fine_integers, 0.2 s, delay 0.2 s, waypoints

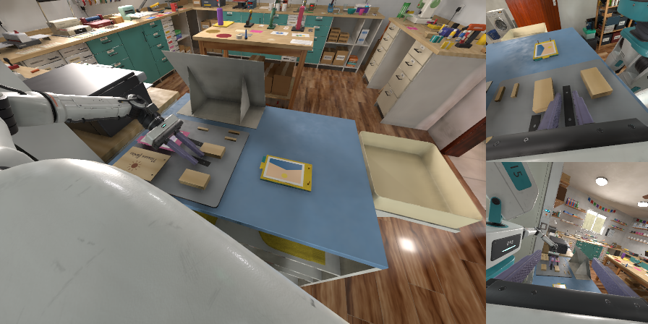R 425 -227 450, 2 100 -7, 99 0 16, 128. L 373 405 25, 13 -78 -61, -99 -16 0, 29. Base. Head 34 50. Camera 134 43 471, 54 36 -76, 55 -83 0
42487,-22745,45046,-11909,-13720,-12977,12800,37340,40466,2478,18272,-15483,9058,2916,0,0,0,5873,8679

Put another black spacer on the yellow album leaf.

42498,-22722,45010,-11909,-13718,-12976,12800,37326,40478,2317,18333,-15512,8970,1518,-57,4,-4,5773,8531
